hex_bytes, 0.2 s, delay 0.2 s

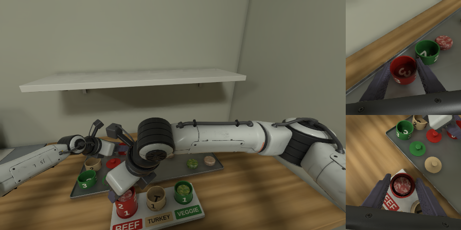R -143 366 299, -43 85 30, 57 0 82, 58. L -238 429 583, 32 57 75, 92 0 -39, 59. Base. Camera 466, 0 41 91, 100 0 0

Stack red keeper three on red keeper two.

86B8DD79D7CE8008518D682D8147C28008008008EE800800800
